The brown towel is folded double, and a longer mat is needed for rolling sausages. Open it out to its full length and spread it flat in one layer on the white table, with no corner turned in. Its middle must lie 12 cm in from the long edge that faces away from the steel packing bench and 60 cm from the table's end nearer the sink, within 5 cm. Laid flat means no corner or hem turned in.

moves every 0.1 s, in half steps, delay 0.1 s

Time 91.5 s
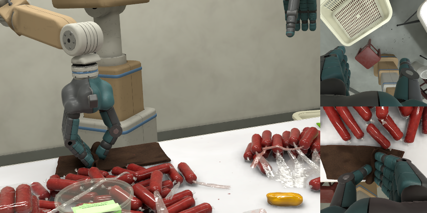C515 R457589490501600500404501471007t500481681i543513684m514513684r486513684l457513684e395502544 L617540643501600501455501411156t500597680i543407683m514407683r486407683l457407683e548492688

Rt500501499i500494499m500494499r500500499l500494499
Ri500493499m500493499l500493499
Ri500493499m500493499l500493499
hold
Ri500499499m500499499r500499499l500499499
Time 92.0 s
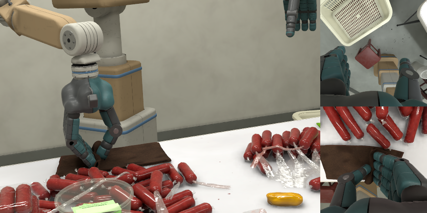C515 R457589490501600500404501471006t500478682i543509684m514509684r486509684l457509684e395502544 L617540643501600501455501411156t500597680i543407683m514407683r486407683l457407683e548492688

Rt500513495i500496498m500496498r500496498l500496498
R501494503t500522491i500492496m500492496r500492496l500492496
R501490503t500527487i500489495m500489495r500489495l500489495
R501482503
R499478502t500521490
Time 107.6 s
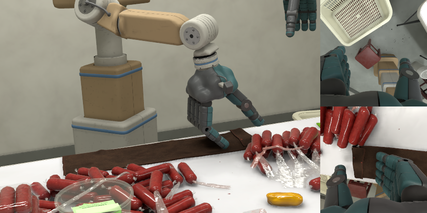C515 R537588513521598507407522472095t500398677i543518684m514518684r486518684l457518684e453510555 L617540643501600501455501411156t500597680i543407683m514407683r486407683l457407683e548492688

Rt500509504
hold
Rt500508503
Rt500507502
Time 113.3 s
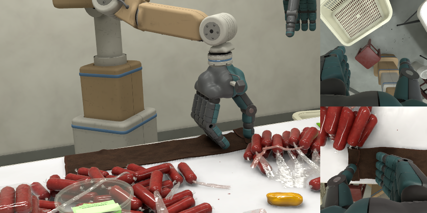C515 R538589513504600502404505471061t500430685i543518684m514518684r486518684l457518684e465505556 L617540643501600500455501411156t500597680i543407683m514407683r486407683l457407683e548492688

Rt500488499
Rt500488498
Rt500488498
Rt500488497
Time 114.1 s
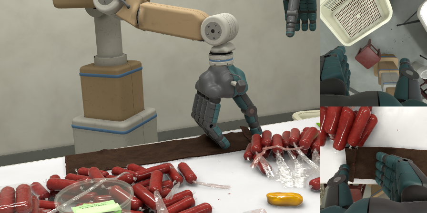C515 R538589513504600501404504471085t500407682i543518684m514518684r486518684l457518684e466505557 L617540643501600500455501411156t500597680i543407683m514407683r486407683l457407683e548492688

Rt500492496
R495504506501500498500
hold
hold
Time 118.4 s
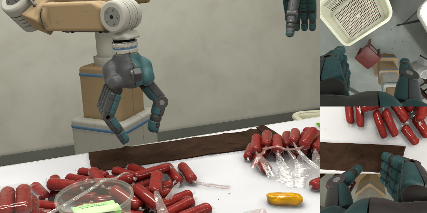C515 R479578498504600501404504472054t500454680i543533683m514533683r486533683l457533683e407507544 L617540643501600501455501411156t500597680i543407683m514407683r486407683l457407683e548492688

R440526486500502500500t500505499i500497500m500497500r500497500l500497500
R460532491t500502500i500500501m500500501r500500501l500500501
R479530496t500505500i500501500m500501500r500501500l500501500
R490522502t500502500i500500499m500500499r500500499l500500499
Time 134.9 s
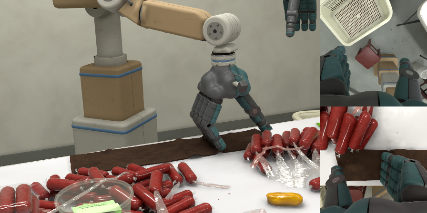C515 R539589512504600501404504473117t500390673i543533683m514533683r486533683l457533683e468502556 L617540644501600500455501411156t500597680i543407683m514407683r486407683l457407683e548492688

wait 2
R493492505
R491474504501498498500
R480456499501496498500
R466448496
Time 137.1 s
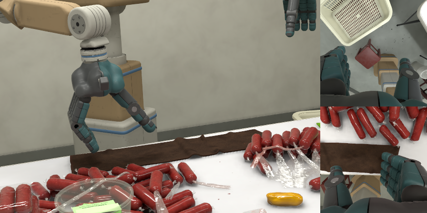C515 R463581492505600502404505471119t500389672i543534684m514534684r486534684l457534684e394499542 L616540643501600501455501411156t500597680i543407683m514407683r486407683l457407683e548492688

R477528497
R490522502
R496510503
hold
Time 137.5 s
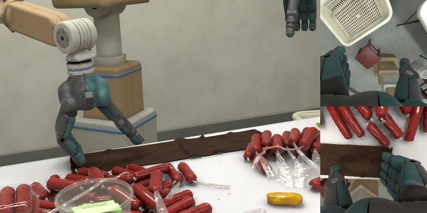C515 R457588490505600502404505471119t500389672i543534684m514534684r486534684l457534684e392500544 L617540643501600501455501411156t500597680i543407683m514407683r486407683l457407683e548492688

hold
hold
R499500502500502500500
R501506503
R501506503
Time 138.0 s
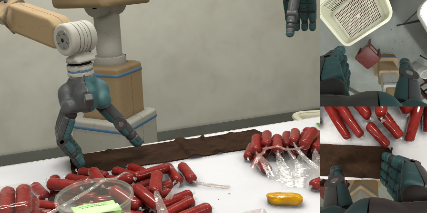C515 R456589490504600502404505472119t500389672i543534684m514534684r486534684l457534684e393501544 L617540643501600501455501411156t500597680i543407683m514407683r486407683l457407683e548492688

R499506502
R498496504
hold
hold
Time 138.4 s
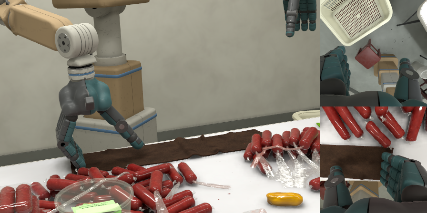C515 R457590491504600502404505472118t500389672i543534683m514534683r486534683l457534683e394502544 L617540644501600501455501411156t500597680i543407683m514407683r486407683l457407683e548492688

hold
R499496502
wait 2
R497498501
R497500501
R497500501
R493500501
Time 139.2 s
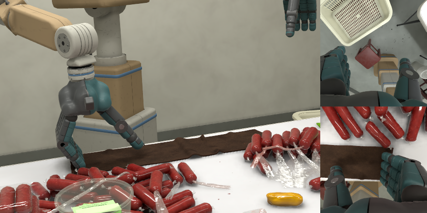C515 R457590490504600502404505472118t500389672i543534683m514534683r486534683l457534683e394502544 L617540643501600501455501411156t500597680i543407683m514407683r486407683l457407683e548492688

R489500499
R483500498
R481500497
R479500498
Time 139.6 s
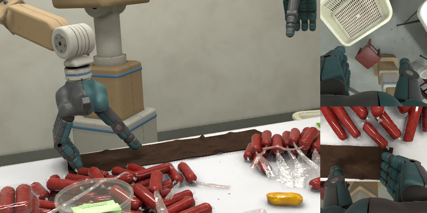C515 R455590489504600502404504472118t500389672i543533683m514533683r486533683l457533683e393501544 L617540643501600501455501411156t500597680i543407683m514407683r486407683l457407683e548492688

R479502498
R480502499
R482500500
R487500500
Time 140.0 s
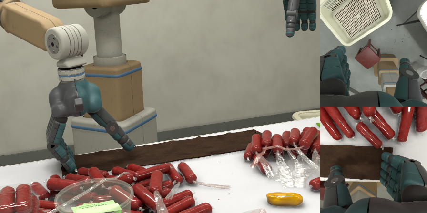C515 R451591488504600502404504472118t500389672i543533683m514533683r486533683l457533683e391500544 L617540643501600501455501411156t500597680i543407683m514407683r486407683l457407683e548492688

hold
hold
R498486504
R496472504
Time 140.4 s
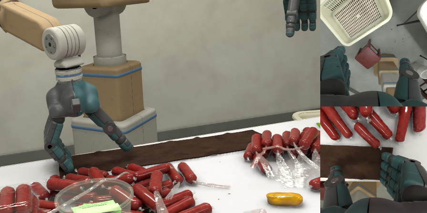C515 R450590488504600502404504472118t500389672i543533683m514533683r486533683l457533683e390499544 L617540643501600501455501411156t500597680i543407683m514407683r486407683l457407683e548492688

R498456504
R498444504
R500430509
R498420517
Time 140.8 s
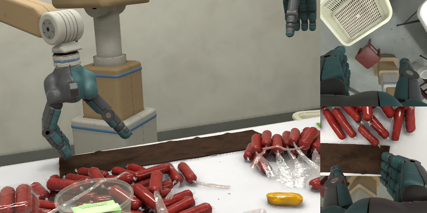C515 R449581489504600502404505472118t500389672i543533684m514533684r486533684l457533684e386494541 L617540643501600501455501411156t500597680i543407683m514407683r486407683l457407683e548492688

R498416526
R496420534
R495430536
R496442534
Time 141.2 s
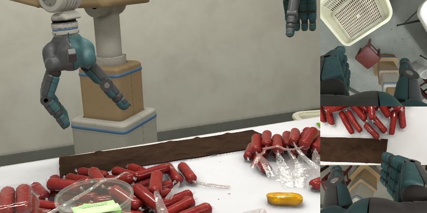C515 R449564494504600501404504472118t500389672i543534684m514534684r486534684l457534684e377479537 L617540643501600501455501411156t500597680i543407683m514407683r486407683l457407683e548492688

R496456530
R497466523
R497480514
hold
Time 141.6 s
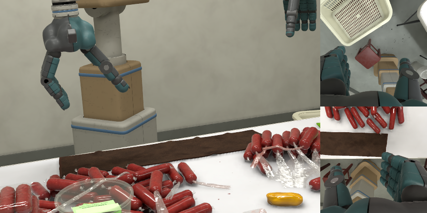C515 R448556500504600501404504472118t500389672i543534684m514534684r486534684l457534684e373466534 L617540643501600501455501411156t500597680i543407683m514407683r486407683l457407683e548492688

hold
hold
hold
hold
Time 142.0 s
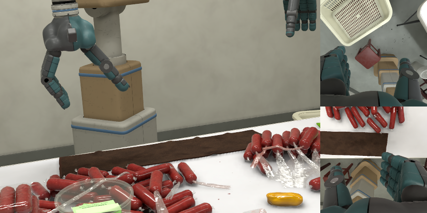C515 R448556500504600502404505472118t500389672i543534684m514534684r486534684l457534684e373465534 L617540643501600501455501411156t500597680i543407683m514407683r486407683l457407683e548492688

hold
hold
hold
hold
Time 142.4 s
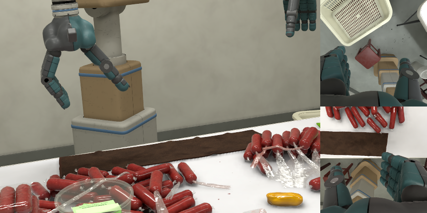C515 R448556500504600502404505472118t500389672i543534684m514534684r486534684l457534684e373465534 L617540643501600501455501411156t500597680i543407683m514407683r486407683l457407683e548492688

hold
hold
hold
hold
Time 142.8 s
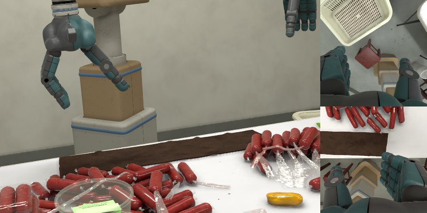C515 R448556500504600502404505472118t500389672i543534684m514534684r486534684l457534684e373465534 L617540643501600501455501411156t500597680i543407683m514407683r486407683l457407683e548492688

done
